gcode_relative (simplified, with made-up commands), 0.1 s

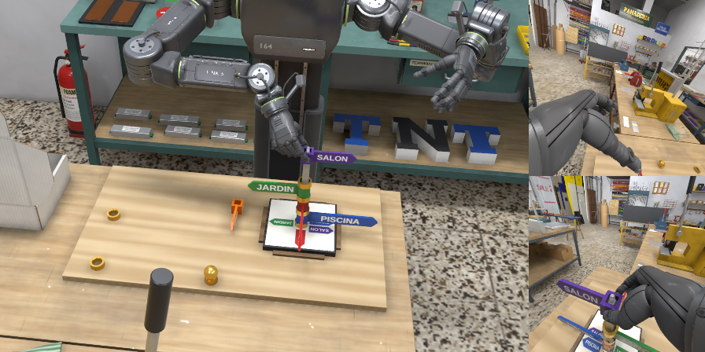R 492 73 262, -1 58 -81, 100 4 1, 14, tips 13 20 104, 13 54 106, 6 38 52, -9 36 47, -18 35 42. L 545 302 496, 24 -80 -55, -96 -28 0, 81, tips 13 10 103, 18 -89 104, 3 -89 105, -11 -90 102, -24 -88 86. Base. Camera 1658 74 1154, -77 -6 -64, -11 99 3

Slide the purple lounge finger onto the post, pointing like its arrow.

T1 G91 G1 X-0.2 Y-0.3 Z-12.2 A0.0 B0.0 C0.0 S0.0
